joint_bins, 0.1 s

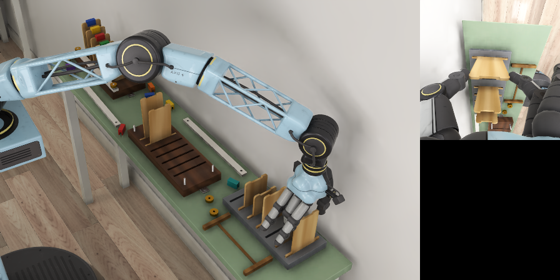R joints 37 66 -21 47 21 69 123, 705 -648 151, 1 0 -100, -100 -6 -1, 78, tips 0 -53 176, 30 123 159, 0 48 176, -30 121 161. Torso joints 569. Base. Camera -60 -1420 1284, 40 66 -63, 86 -51 0

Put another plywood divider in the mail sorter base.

128 128 128 128 128 128 128 103 128 128 128 128 126 129 128 127 127 128 126 129 128 128 128 128
